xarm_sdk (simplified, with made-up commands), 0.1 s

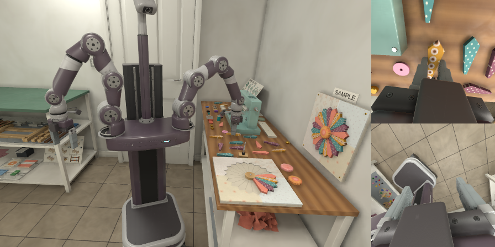R 92 -392 128, 1 0 -100, -56 -83 0, 94. L 0 556 41, -1 0 -100, 90 -44 0, 24. Base. Camera 1017 -108 576, -88 29 -38, 30 95 3
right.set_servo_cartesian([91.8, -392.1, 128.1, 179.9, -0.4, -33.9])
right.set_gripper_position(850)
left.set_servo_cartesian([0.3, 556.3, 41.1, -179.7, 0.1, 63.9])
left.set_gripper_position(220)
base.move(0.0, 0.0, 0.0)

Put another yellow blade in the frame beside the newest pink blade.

right.set_servo_cartesian([91.9, -392.4, 128.0, 180.0, -0.4, -33.9])
left.set_servo_cartesian([20.4, 534.5, 62.3, -180.2, 0.4, 59.4])
left.set_gripper_position(166)
base.move(-0.2, 0.1, 0.0)
